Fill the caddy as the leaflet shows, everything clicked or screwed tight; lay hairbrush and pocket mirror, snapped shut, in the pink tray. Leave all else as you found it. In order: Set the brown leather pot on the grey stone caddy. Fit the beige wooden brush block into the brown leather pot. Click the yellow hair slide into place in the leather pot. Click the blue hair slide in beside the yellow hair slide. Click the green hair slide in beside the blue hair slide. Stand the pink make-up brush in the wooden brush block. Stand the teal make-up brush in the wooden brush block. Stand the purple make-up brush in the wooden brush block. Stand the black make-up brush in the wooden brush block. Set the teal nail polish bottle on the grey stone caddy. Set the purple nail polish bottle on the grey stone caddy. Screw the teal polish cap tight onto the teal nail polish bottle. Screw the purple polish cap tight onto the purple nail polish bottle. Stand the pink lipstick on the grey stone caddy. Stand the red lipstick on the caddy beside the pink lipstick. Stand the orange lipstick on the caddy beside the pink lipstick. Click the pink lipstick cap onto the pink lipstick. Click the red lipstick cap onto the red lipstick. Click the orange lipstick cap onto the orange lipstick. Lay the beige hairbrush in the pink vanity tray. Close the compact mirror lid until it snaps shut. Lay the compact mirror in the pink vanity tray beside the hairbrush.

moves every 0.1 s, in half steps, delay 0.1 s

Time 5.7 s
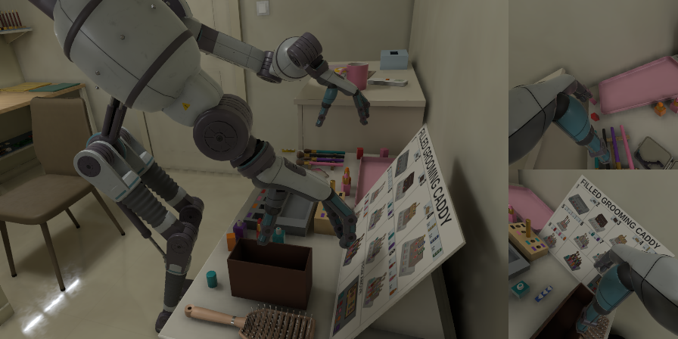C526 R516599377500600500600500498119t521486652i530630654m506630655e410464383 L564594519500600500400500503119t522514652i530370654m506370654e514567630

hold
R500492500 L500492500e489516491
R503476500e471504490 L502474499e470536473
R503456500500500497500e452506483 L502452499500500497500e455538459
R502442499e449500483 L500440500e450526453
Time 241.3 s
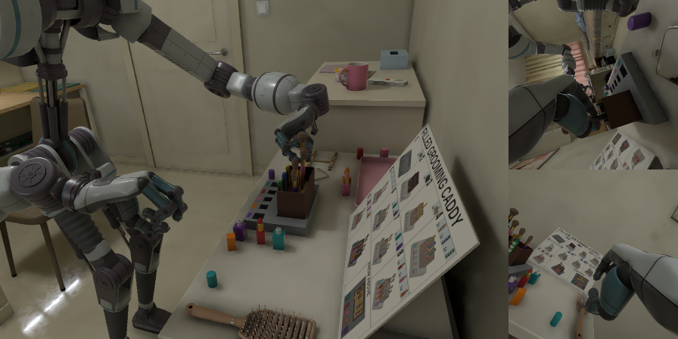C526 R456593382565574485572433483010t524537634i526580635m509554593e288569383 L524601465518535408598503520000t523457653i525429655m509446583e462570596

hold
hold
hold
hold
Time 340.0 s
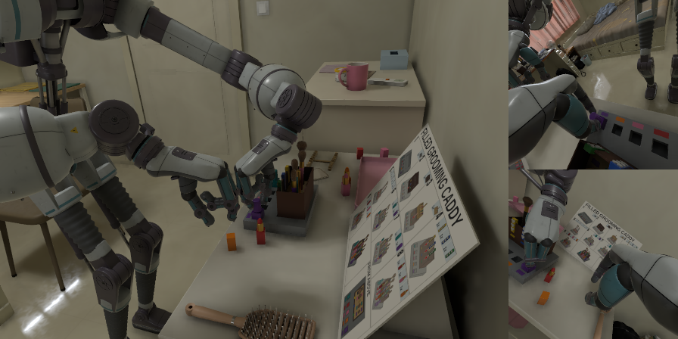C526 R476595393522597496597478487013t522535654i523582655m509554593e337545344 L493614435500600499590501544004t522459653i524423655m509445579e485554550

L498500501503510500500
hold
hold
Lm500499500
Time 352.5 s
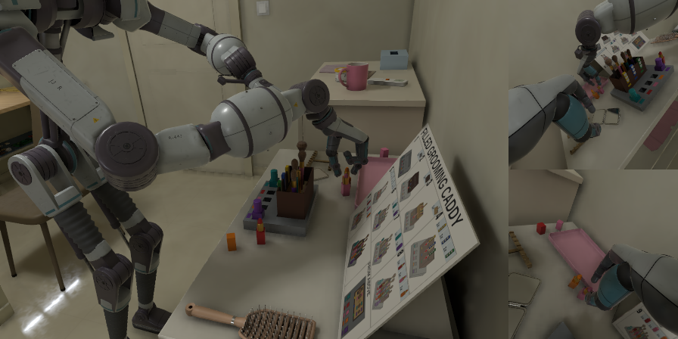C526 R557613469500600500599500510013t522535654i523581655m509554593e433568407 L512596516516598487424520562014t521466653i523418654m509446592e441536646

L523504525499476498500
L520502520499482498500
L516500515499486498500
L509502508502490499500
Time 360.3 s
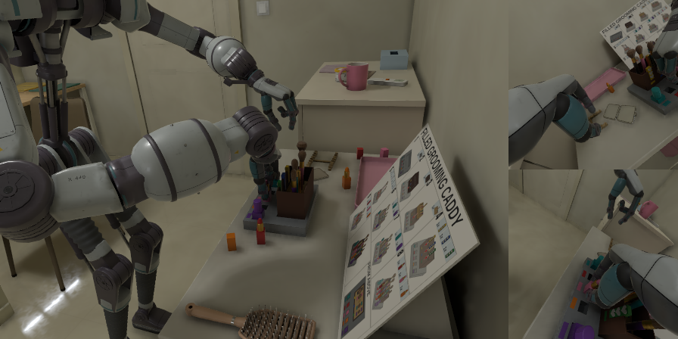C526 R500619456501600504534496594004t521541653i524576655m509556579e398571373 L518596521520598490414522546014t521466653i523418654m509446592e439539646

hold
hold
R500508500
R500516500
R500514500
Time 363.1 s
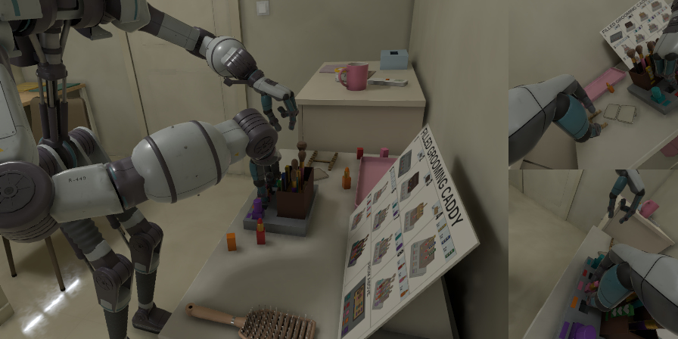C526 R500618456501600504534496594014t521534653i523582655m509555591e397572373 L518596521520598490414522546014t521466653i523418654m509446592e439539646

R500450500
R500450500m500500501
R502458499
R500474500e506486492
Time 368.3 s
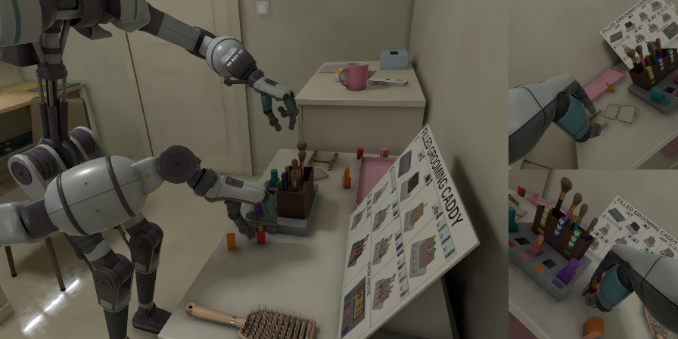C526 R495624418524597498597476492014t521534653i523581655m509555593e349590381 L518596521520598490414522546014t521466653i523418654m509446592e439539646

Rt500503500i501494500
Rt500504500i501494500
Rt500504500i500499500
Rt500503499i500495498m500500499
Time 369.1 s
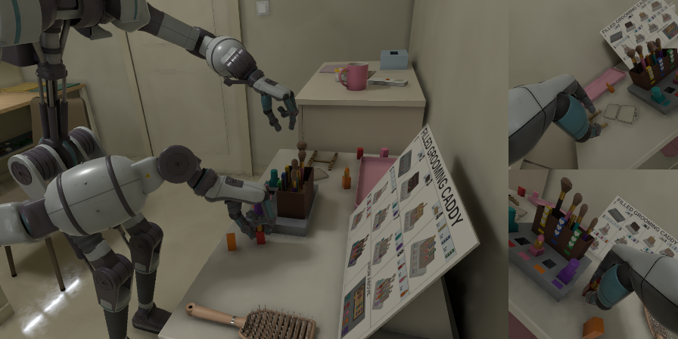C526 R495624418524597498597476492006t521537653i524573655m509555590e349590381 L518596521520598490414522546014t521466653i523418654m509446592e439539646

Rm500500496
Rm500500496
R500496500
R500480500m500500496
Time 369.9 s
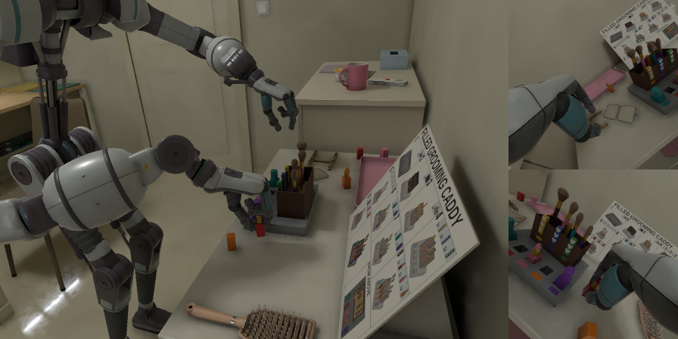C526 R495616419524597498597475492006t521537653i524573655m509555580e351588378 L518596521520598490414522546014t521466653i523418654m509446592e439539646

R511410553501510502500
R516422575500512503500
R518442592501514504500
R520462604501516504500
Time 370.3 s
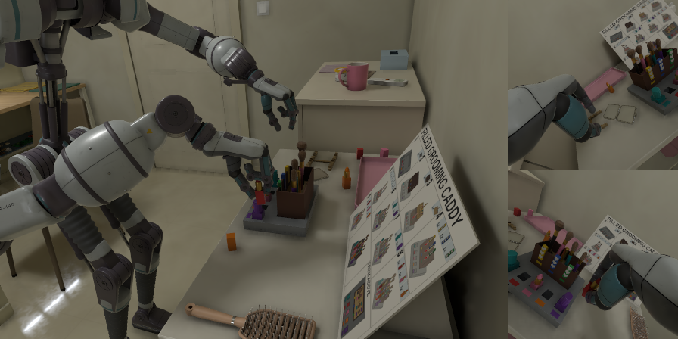C526 R497599428524597497596476486006t521537653i524572655m509555579e362591383 L518596521520598490414522546014t521466653i523418654m509446592e439539646

R519480609501518504500
R519502609500518503500e568534602
R520520601500518503500e553528594
R517542585500514503500e530524579
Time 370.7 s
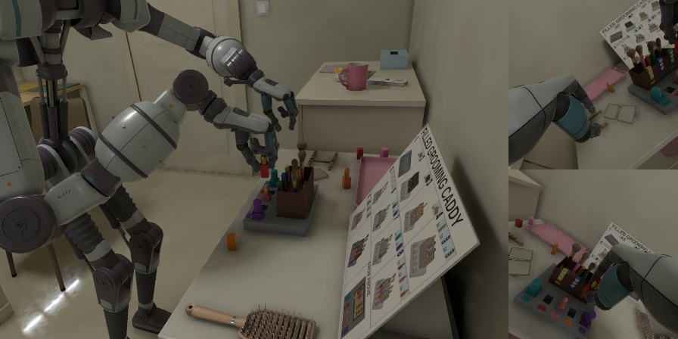C526 R501594449521598496594478474006t521537653i524572655m509555579e377599403 L518596521520598490414522546014t521466653i523418654m509446592e439539646

R512554566500510503500e509520563
R506560542500508500500e492516541
R504558523
R501554510
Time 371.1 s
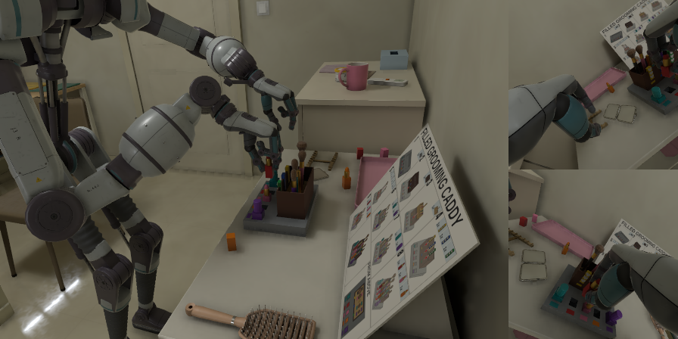C526 R503604463519598494592480466006t521537653i524572655m509555579e381603416 L518596521520598490414522546014t521466653i523418654m509446592e439539646

R500542503
R500526500500500500500
R500512500
R500502500
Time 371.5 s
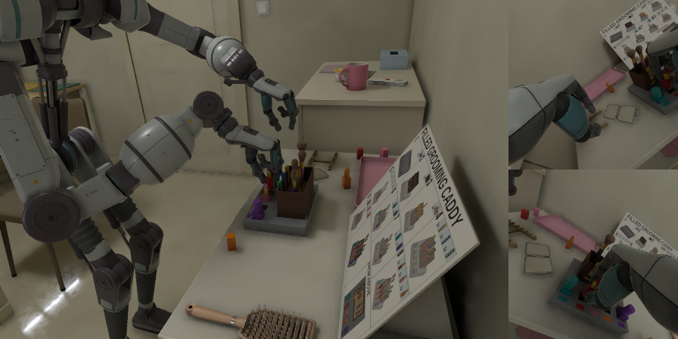C526 R503613465519598494592480466006t521537653i524572655m509555579e377604418 L518596521520598490414522546014t521466653i523418654m509446592e439539646

hold
hold
hold
hold
R503506500501500502500
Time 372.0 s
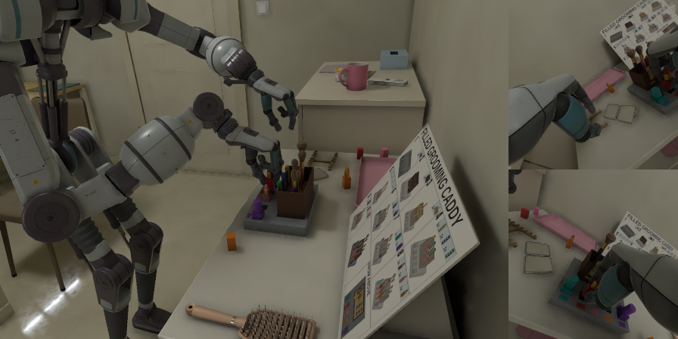C526 R503613465519598494592480466006t521537653i524572655m509555579e377605418 L518596521520598490414522546014t521466653i523418654m509446592e439539646

R503510500502502506500
R500510500
R500506500
R500506500
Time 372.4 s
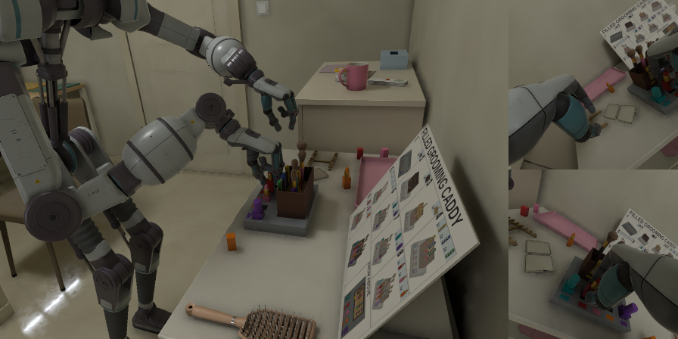C526 R503615465517598495592483465006t521537653i524572655m509555579e378605419 L518596521520598490414522546014t521466653i523418654m509446592e439539646

R500506500
R500508500
R500510500
R500508500
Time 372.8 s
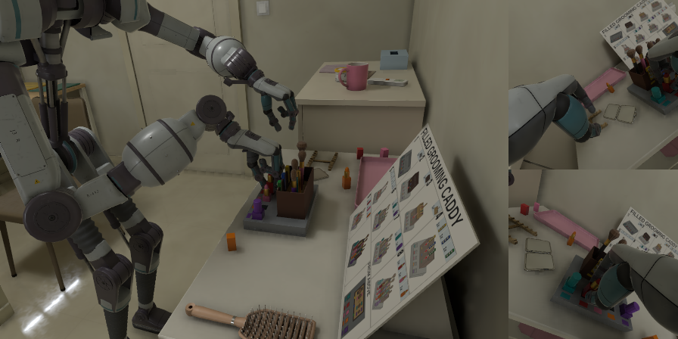C526 R504617465517598495592483465006t521537653i524572655m509555579e377605419 L518596521520598490414522546014t521466653i523418654m509446592e439539646

R500508500
hold
Rt503513497i501490497m500501500
hold
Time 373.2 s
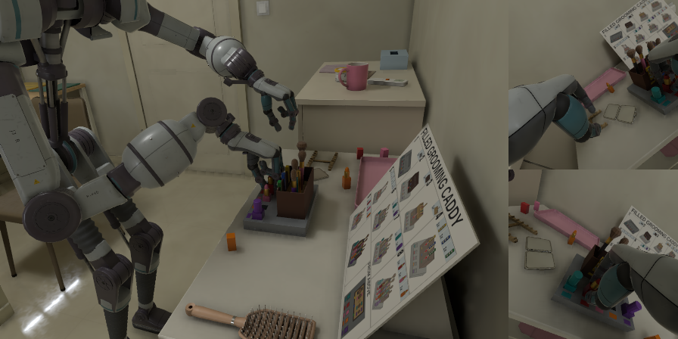C526 R504618465517598495592483465006t522537653i524573655m509555579e377605419 L518596521520598490414522546014t521466653i523418654m509446592e439539646

hold
R500504500
R500506500
R500506500
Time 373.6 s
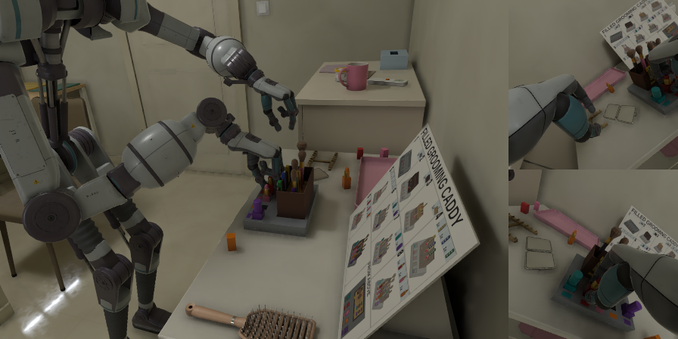C526 R504618465517598495592483465006t522538653i524573655m509556579e377605419 L518596521520598490414522546014t521466653i523418654m509446592e439539646

hold
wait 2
Rt501506499i501495499
Rt499500500i500499500
Rt500499500i500501500
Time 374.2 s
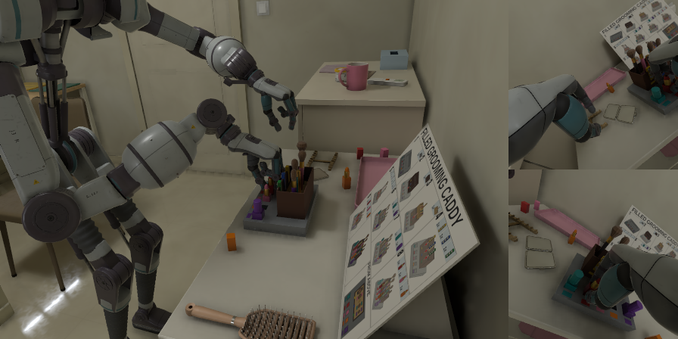C526 R504619465517598495592483465007t522537653i524573655m509556579e376605419 L518596521520598490414522546014t521466653i523418654m509446592e439539646

hold
Rt501500500i500501500
Rt501499500
Rt500495499i499505499m500500501
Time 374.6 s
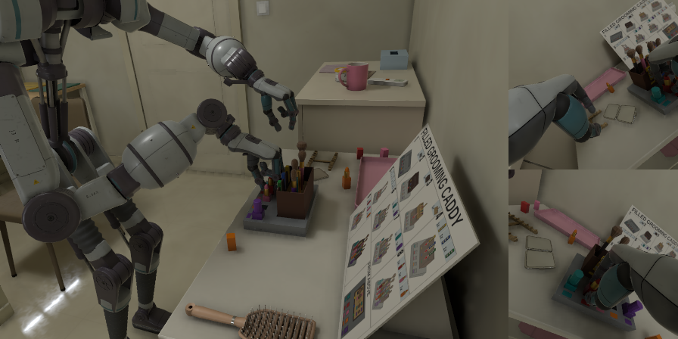C526 R504619465517598495592483465010t522535654i524575655m509556579e376605419 L518596521520598490414522546014t521466653i523418654m509446592e439539646

Ri499507499m500501504
Rt500498500m500499508
Rt500501500i499506500m500496507
Rt500503501m500499507
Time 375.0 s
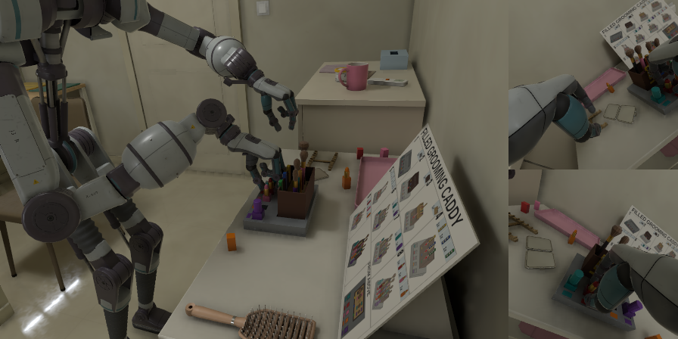C526 R503619465517598495592482465016t522531653i523580654m509556583e376605419 L518596521520598490414522546014t521466653i523418654m509446592e439539646

Rm500500506
Ri500503501
hold
Ri500501501m500500501
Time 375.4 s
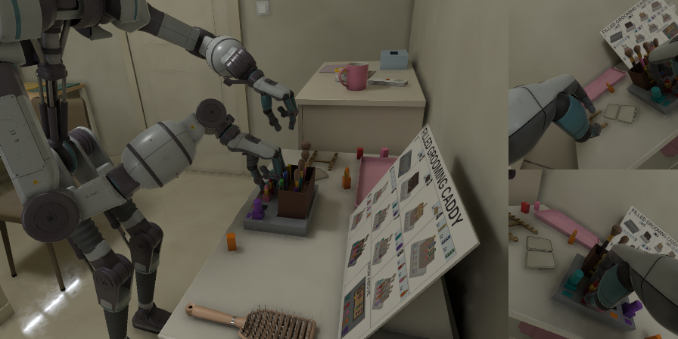C526 R503619465517598494592482465014t522534654i523583655m509554592e376605419 L518596521520598490414522546014t521466653i523418654m509446592e439539646

hold
R502494499
R502480499e512494495
R500466500i499500500e517494496
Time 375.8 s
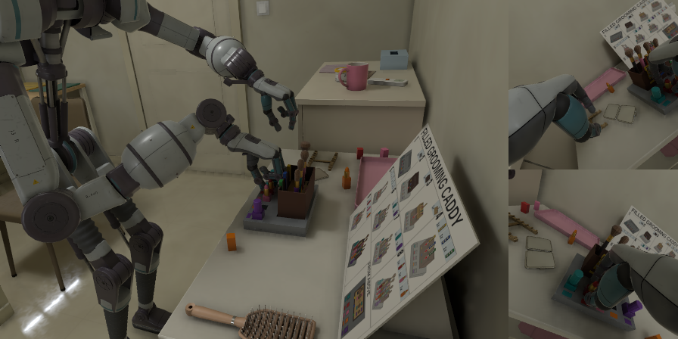C526 R503618465517598494592482465014t522534654i523583655m509554592e376605419 L518596521520598490414522546014t521466653i523418654m509446592e439539646

R500456500e521494498
R500456500i500499499e521496500
R503456500
R500470500
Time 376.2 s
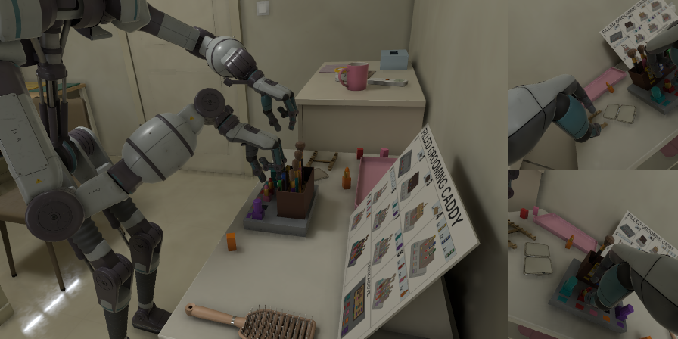C526 R503610465517598495592482465013t522534654i523582655m509554592e380604418 L518596521520598490414522546014t521466653i523418654m509446592e439539646

R500484500
R500494500
hold
hold
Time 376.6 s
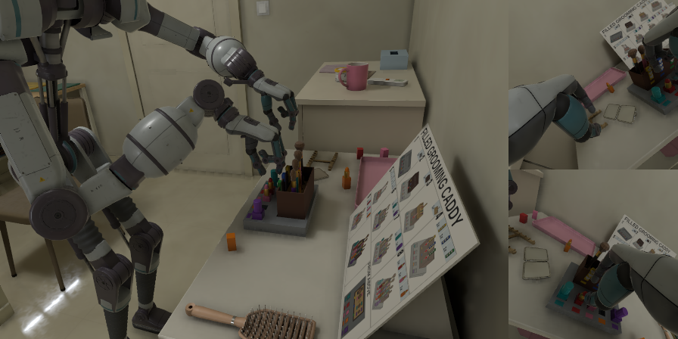C526 R503606465517598495592483465013t522534654i523582654m509554593e382604418 L518596521520598490414522546014t521466653i523418654m509446592e439539646

hold
hold
hold
hold
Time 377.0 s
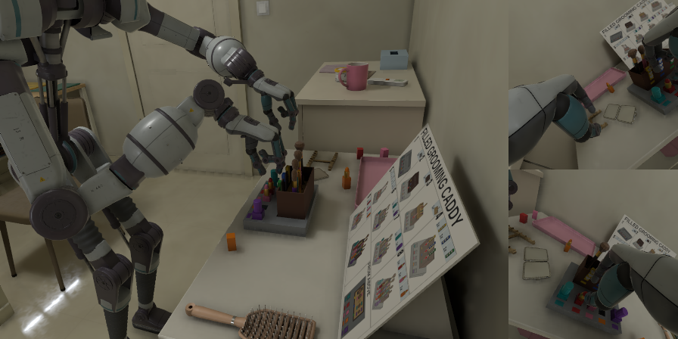C526 R503606465517598495592483465013t522534654i523582654m509554593e382604418 L518596521520598490414522546014t521466653i523418654m509446592e439539646

hold
hold
R490486485500498500500 L514506486497494500500t500504500i499496500
R477472467500496500500 L531512469493490501500
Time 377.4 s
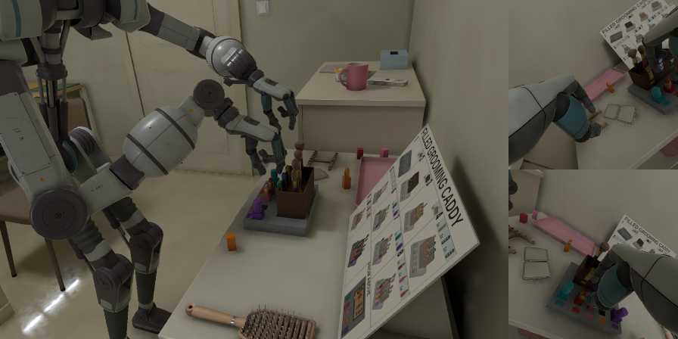C526 R503606465517598495592483465013t522534654i523582654m509554593e382604418 L518596521520598490414522546014t521466653i523418654m509446592e439539646

R466464445500494500500 L545520451491484502500
R460464431499492498500e462486433 L557522444490480501500e528576431
R451468421500492497500e448480421 L564526436490478501500e531580419
R446474415502492499500e436476415 L567528433490476501500e530580409
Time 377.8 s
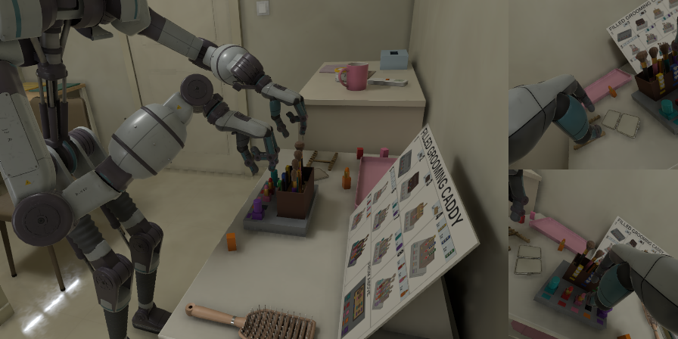C526 R497600455518598495593482469013t522534654i523582654m509554593e376602409 L526600513519597486410523536019t521470653i522414655m509446592e444551636

R442482413500492500500e425472417 L567530430489476499500e528580403
R443488412499492498500e419466417 L568528432489476499500
R442496410499492498500e410460416 L565526434489476499500
R442500410500492500500e406454417 L562524437489478499500
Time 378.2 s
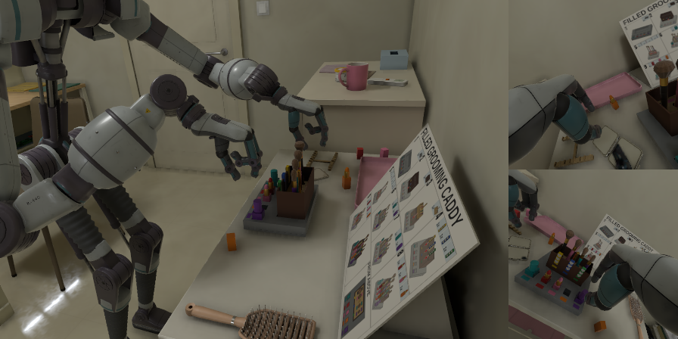C526 R486595437520598495595480474013t522534654i523582654m509554593e361596392 L540605499521596482405524519019t521470653i522414655m509446592e450567617

R445500413500492500500e406446423 L554524443492480499500
R447498419499492498500e408440426 L551520449492482499500
R454500427499494498500e415438433 L545518457493482498500
R457502434502494499500e421438441 L539520462494484500500
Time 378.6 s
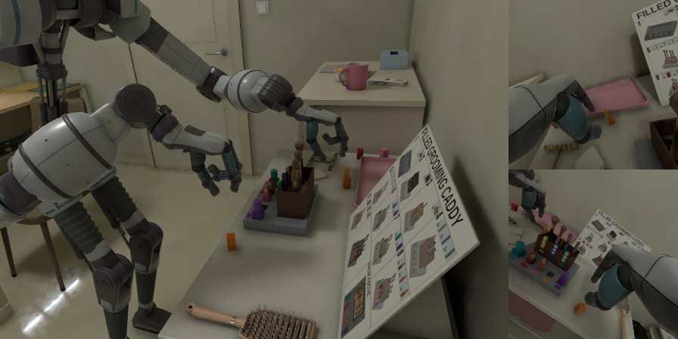C526 R475595420521598495596479480013t522534654i523582654m509554593e342585375 L552609486523595478403524504019t521470653i522414655m509446592e454576599

R462500440502494499500 L533512467494488500500
R466502448499494498500 L526510475496492498500
R472502458499494498500 L514508486497494497500
R478500468 L508504494499496498500
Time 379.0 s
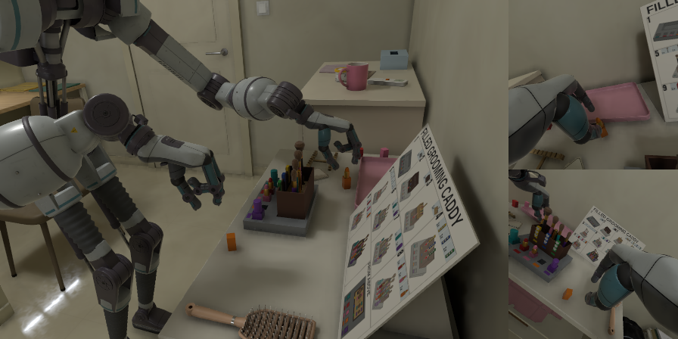C526 R467595407522598496596478485013t522534654i523582654m509554593e327573365 L559613480524594476403524494019t521470653i522414655m509446592e456580588

R486500480500498500500
R495500491
hold
hold
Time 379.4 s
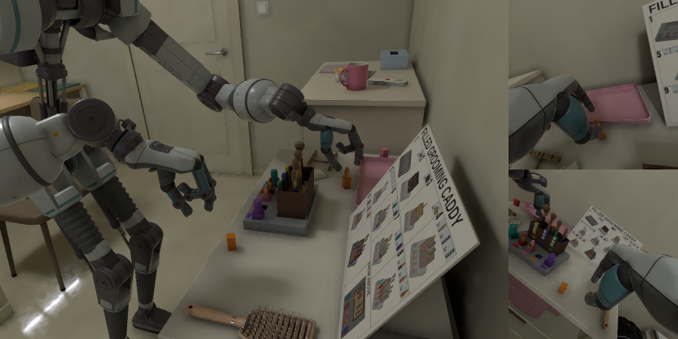C526 R463595403522597497596477487013t522534654i523582654m509554593e322567361 L560613479525594476403524492019t521470653i522414655m509446592e456580586

R500500500
hold
L500502500
L498518501500502500500
L498534501500504500500
L500544503500504500500
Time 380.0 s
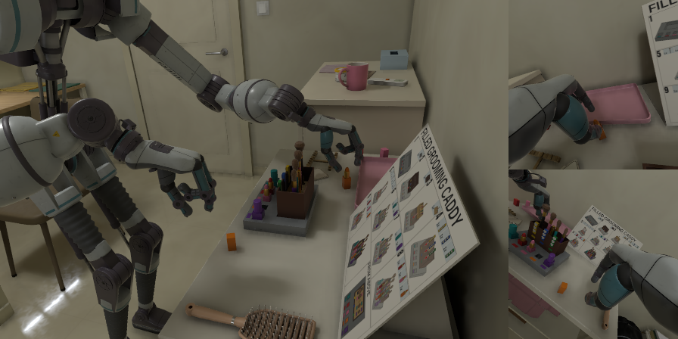C526 R463595403522597497596477487013t522534654i523582654m509554593e322567361 L560614479525594476403524493019t521470653i522414655m509446592e456581587

L501538502
L500532500
L499526498e497502500
L500516500e501500502
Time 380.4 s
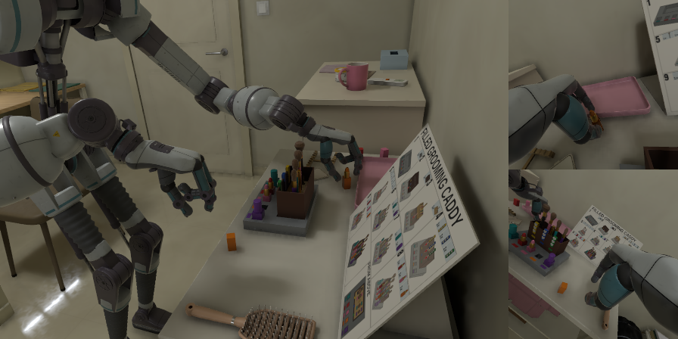C526 R463595403522597497597477487013t522534654i523582654m509554593e322567361 L560622479525594475403524495019t521470653i522414655m509446592e453583586

hold
L500500500
hold
hold
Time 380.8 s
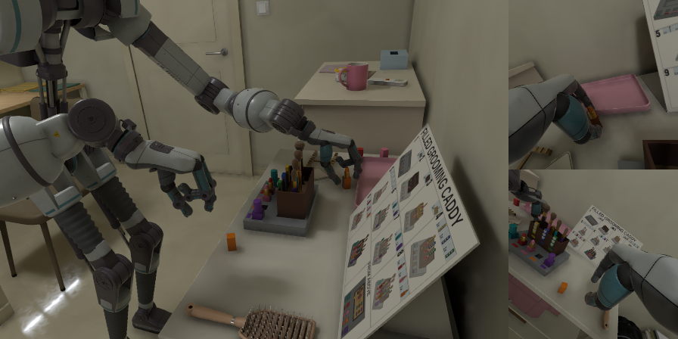C526 R463595403522597497597477487013t522534654i523582654m509554593e322567361 L560624479525594475403524495019t521470653i522414655m509446592e453583586

hold
Lt500497500i500503500
Lt501496500i501504500
hold
Lt500497500i500504500
